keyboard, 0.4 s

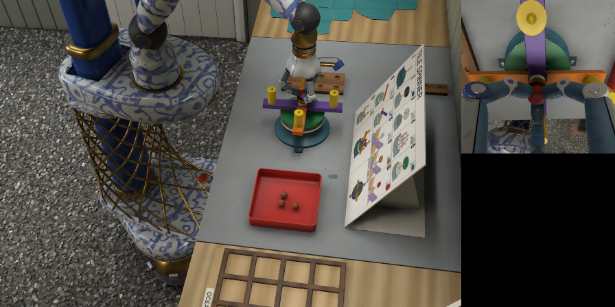R 119 1098 1213, 0 100 0, -67 0 -74, 16, tips 0 -17 132, 12 7 132, -15 8 132. Base. Camera 1228, -5 73 68, 100 7 0

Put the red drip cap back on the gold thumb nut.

> d1 f4 x15
